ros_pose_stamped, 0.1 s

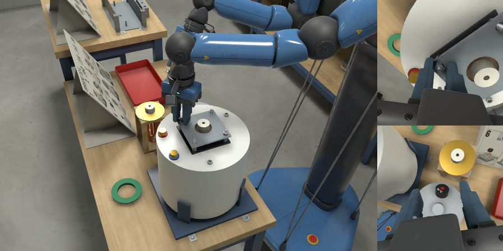R 464 -322 1013, 51 15 -85, 28 -96 0, 56. L 576 -115 1006, 0 0 -100, -54 84 0, 21. Base. Camera 955 526 1691, -38 -61 -69, -85 52 1
right_pose: {position: {x: 0.4641, y: -0.3222, z: 1.0132}, orientation: {x: -0.951, y: -0.136, z: -0.274, w: 0.040}}
right_gripper: {position: 0.0556}
left_pose: {position: {x: 0.5759, y: -0.1154, z: 1.0062}, orientation: {x: 0.280, y: -0.960, z: -0.001, w: 0.001}}
left_gripper: {position: 0.0208}
base: {forward: 0.0000, left: 0.0000, turn_left: 0.000}

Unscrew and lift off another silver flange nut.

right_pose: {position: {x: 0.4641, y: -0.3221, z: 1.0132}, orientation: {x: -0.951, y: -0.136, z: -0.274, w: 0.040}}
left_pose: {position: {x: 0.5761, y: -0.1155, z: 1.0058}, orientation: {x: 0.139, y: -0.990, z: -0.001, w: 0.001}}
left_gripper: {position: 0.0000}
